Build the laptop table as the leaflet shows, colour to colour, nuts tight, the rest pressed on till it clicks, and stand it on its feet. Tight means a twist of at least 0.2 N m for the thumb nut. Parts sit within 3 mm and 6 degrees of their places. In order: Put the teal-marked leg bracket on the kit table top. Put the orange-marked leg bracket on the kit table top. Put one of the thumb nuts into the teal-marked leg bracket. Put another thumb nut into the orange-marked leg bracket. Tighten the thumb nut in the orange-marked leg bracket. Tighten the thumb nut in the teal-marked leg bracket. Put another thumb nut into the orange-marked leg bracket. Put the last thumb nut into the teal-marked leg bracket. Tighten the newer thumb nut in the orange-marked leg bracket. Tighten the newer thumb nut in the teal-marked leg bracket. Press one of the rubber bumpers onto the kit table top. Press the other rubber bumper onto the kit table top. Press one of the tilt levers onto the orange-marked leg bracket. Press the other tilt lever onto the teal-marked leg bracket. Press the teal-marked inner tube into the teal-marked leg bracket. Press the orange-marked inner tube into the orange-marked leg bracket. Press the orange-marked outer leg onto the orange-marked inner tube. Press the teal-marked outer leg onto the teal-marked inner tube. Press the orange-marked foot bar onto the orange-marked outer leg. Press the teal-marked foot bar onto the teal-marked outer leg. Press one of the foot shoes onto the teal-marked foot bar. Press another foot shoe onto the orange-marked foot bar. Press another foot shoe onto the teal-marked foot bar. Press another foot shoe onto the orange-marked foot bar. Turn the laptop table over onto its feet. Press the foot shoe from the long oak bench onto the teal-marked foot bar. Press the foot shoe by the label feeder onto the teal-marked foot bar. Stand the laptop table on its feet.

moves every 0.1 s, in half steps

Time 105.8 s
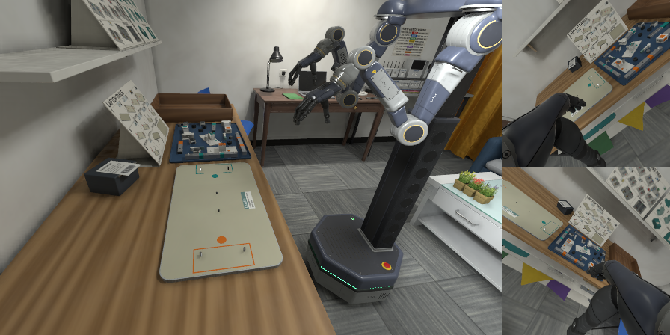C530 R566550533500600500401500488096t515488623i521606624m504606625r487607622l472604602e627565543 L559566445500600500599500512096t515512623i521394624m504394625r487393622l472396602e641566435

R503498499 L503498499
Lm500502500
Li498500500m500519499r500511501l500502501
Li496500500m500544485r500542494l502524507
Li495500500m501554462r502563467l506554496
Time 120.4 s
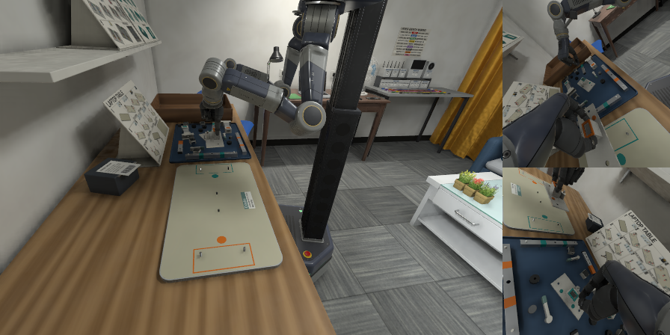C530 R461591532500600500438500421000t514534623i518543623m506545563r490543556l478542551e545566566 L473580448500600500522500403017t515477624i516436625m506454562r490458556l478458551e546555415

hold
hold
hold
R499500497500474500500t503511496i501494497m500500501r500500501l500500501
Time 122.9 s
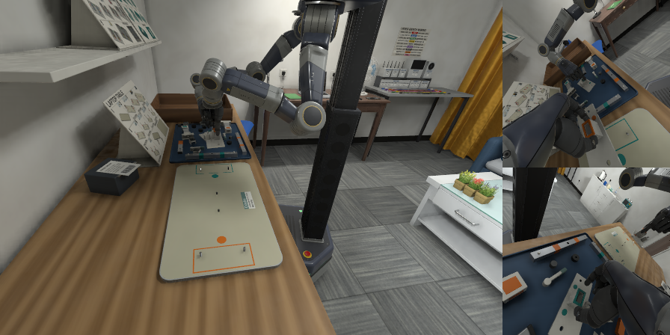C530 R455610528500600500554500416027t515517624i515576626m506543574r490540566l478539559e510546566 L473580448500600501522500402017t516477624i516436625m506454562r490457556l478458551e546556415

R502526501
R502520501t500504500i500495500
Rt500505500
Ri500494500
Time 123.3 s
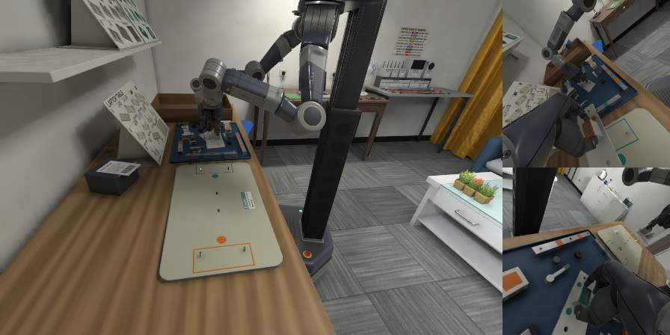C530 R455615528500600500554500416023t515520624i515573626m506543574r490540566l478539559e509545564 L473580448500600501522500402017t516477624i516436625m506454562r490457556l478458551e546556415

Rt500504500i500494500
R503500504t500503500i500494500
Rt500503500i500494500 Lt501483496
Rt500499500i500498499
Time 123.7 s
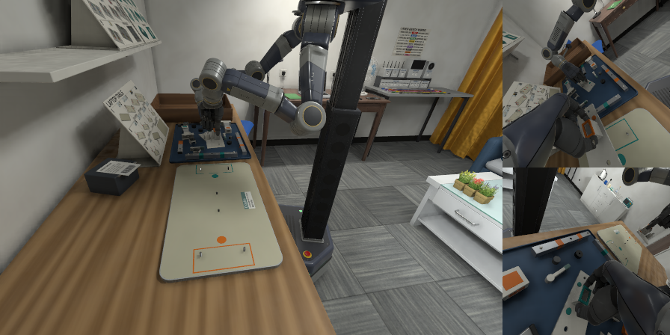C530 R454615528500600500554500416017t515523624i515567626m506543574r490540566l478539559e509545564 L473580448500600501522500402017t516477624i516436625m506454562r490457556l478458551e546556415

Rt500506499i501493498m500500499r500500499
Rt501513497i502487496m500500497r500500497l500500497
Rt501518496i502484495l501500497
R504494500m500500497r500500497 L501498503499496502500
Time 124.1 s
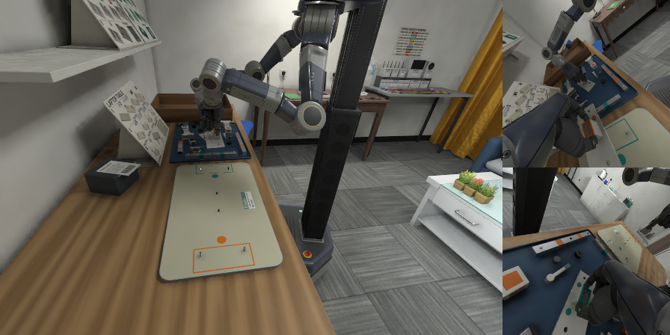C530 R454615528500600500554500416016t515524624i515565625m506543572r490540564l479539557e509545564 L473580448500600501522500402017t516477624i516436625m506454562r490457556l478458551e546556415

R504466500i502484495m500500497r500500497l501501498 L489492503497474501500
R502440501500502500500m500500497r500500497l501500498 L476488503498452499500
R500434504500512500500m500500497r500500497l500500498 L457492504500444500500
R499440511500524500500m500500497r500500497l500500498 L439500503500442500500
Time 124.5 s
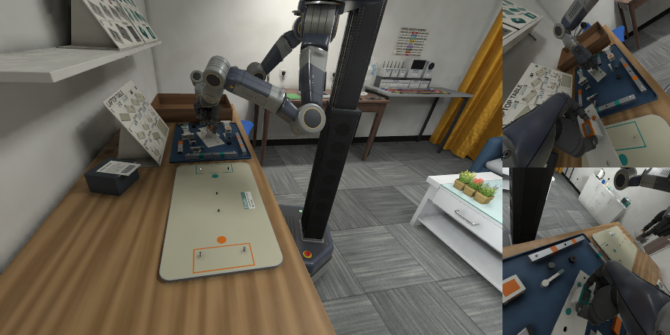C530 R454606528499600500553500415015t515524624i515565625m506543569r490540561l479540555e511547567 L468578448500600500546500411017t516477624i516436625m506454562r490457556l478458551e546558419

R496450516500538500500 L426510505499440502500
R494462519500552500500m500500497r500501498l500501498 L416518506499440502500
R492470523500558500500 L415530505499440502500
R492474523500558500500 L425538504499446502500e468500512
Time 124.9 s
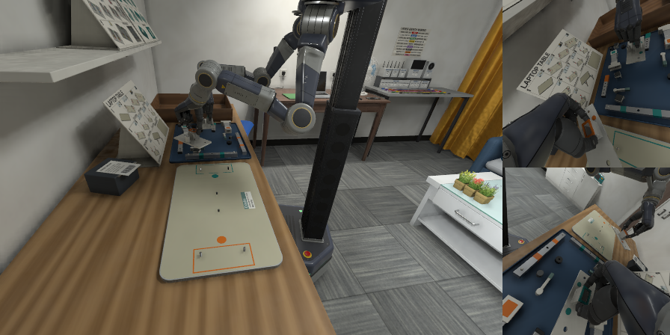C530 R452596532499600500516501401015t515524624i515565625m506544565r490541558l479541552e519554571 L448583449501600500584499445017t516477624i516436625m506454562r490457556l478458551e540558422

R493476521498558499500m500501498r499501499l500501499 L457526504499466502500e483500506
R493480521500558500500 L486506501498488503500
R492486523500558500500
R492490523500558500500r500501499
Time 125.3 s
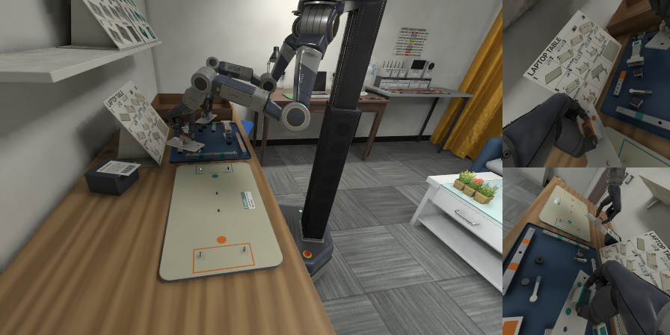C530 R450591537500600500471500404016t515524624i515565625m506545563r490542557l478542551e528559571 L442586449500600500591500458017t516477624i516436625m506454562r490457556l478458551e537558423

R492494523500558500500
R493496521500552500500 L502500501
R495498513502532501500
hold
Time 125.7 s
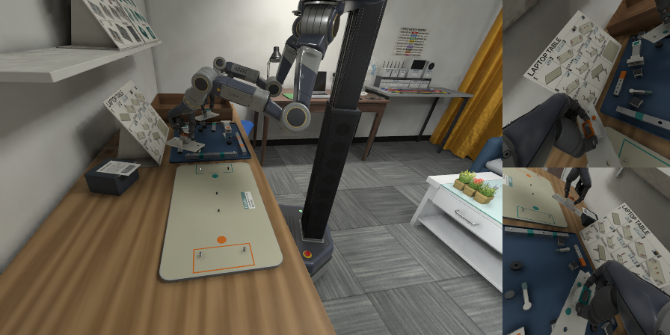C530 R448591541500600500439500421016t515524624i515565625m506545563r490542556l478542551e535563569 L442586449500600500591500458017t516477624i516436625m506454562r490457556l478458551e538558423

hold
hold
B499502501
Lt500483496 B496510505
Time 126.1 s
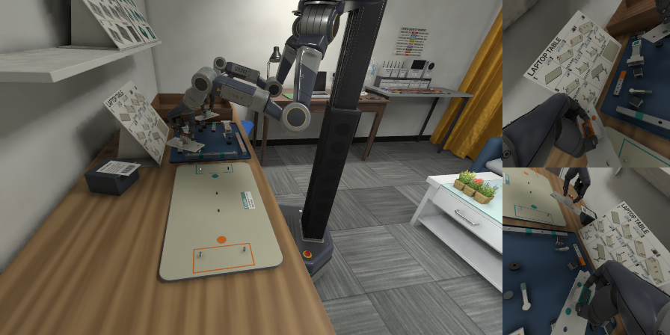C530 R448591541500600501439501421016t515524624i515565625m506545563r490542556l478542551e535563569 L442587449500600500591500458017t516477624i516436625m506454562r490457556l478458551e538558422

B491520511
B486530516
B482539520
B479547524
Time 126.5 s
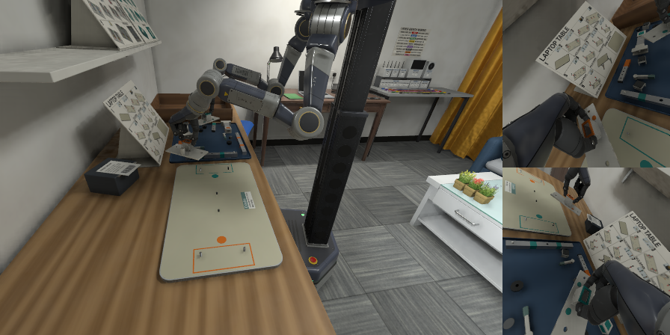C530 R451591522500600500443500418016t515524624i515565625m506545563r490542556l478542551e537563554 L450586430500600499593500462017t515477624i516436625m506454562r490457556l478458551e547559408

B476552528
B474556530
B474557530
B474557530
